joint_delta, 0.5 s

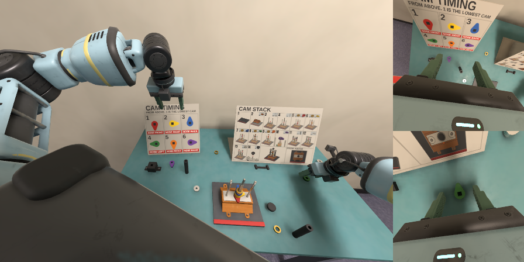R joints 92 29 -114 53 -76 45 -3, 642 -282 35, 30 15 -94, 41 -91 -1, 62. L joints 128 61 -104 112 88 -91 -105, 456 340 335, 31 15 -94, 42 -91 0, 70. Torso joints 513. Base. Camera 93 39 597, 68 35 -65, 46 -89 0

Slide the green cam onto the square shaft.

R489493502486499496494485 B500500500
